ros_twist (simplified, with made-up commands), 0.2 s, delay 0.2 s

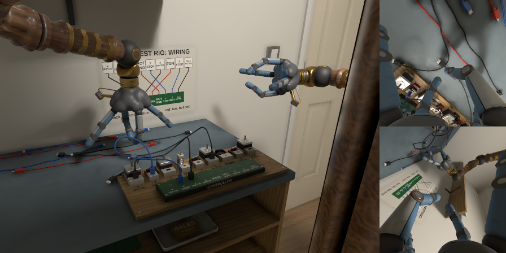R 583 -268 253, 33 94 0, 0 0 100, 23, tips 0 -21 179, 146 0 157, 0 21 179, -146 0 157. L 661 159 70, 1 0 -100, 99 12 1, 18, tips 0 19 179, 146 0 157, 0 -19 179, -146 0 157. Base. Camera -176 386 451, 82 -44 -37, -47 -88 1

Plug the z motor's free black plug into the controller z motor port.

right_twist: {linear: {x: 0.000, y: 0.000, z: 0.000}, angular: {x: 0.00, y: 0.00, z: 0.00}}
right_gripper: {position: 0.023}
right_thumb: {thumb_x: 0.000, thumb_y: 0.000, thumb_z: 0.000}
right_index: {index_x: 0.000, index_y: 0.000, index_z: 0.000}
right_middle: {middle_x: 0.000, middle_y: 0.000, middle_z: 0.000}
right_ring: {ring_x: 0.000, ring_y: 0.000, ring_z: 0.000}
left_twist: {linear: {x: 0.006, y: -0.004, z: -0.086}, angular: {x: -0.01, y: -0.02, z: 0.07}}
left_gripper: {position: 0.022}
left_thumb: {thumb_x: 0.000, thumb_y: 0.000, thumb_z: 0.000}
left_index: {index_x: 0.000, index_y: 0.000, index_z: 0.000}
left_middle: {middle_x: 0.000, middle_y: 0.000, middle_z: 0.000}
left_ring: {ring_x: 0.000, ring_y: 0.000, ring_z: 0.000}
cmd_vel: {linear: {x: 0.000, y: 0.000}, angular: {z: 0.00}}
